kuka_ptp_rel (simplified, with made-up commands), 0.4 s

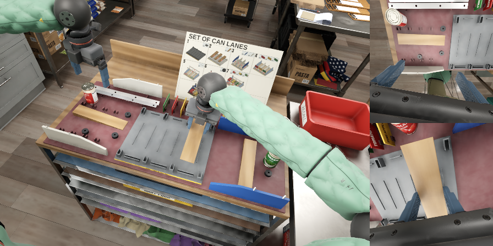R joints 115 41 -104 111 -71 79 -126, 708 -102 117, 3 11 -99, 23 -97 -10, 49. L joints 131 56 -102 119 -60 99 -117, 592 249 271, 0 0 -100, 0 -100 0, 110. Torso joints 527. Camera 190 -282 756, 60 27 -75, 48 -87 7

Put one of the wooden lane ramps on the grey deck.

R: PTP_REL {A1 -2.81, A2 0.06, A3 -2.45, A4 1.41, A5 -3.75, A6 -3.64, A7 0.95}
R: GRIP(39.3)
L: PTP_REL {A1 -0.01, A2 0.06, A3 -0.01, A4 0.11, A5 -0.04, A6 -0.05, A7 0.04}
SET_torso({t1 0.9})
